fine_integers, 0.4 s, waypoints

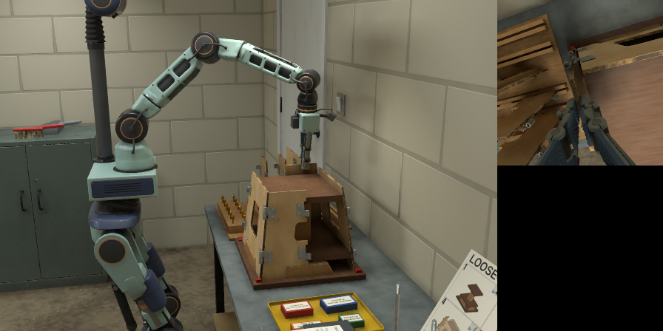R 594 -129 288, 0 12 -99, 0 -99 -12, 5. Base. Camera 118 -1864 742, 16 96 -25, 99 -17 -2
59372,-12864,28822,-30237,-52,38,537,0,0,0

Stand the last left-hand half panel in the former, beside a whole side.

59340,-13843,27724,-30221,-39,18,0,11,3,1
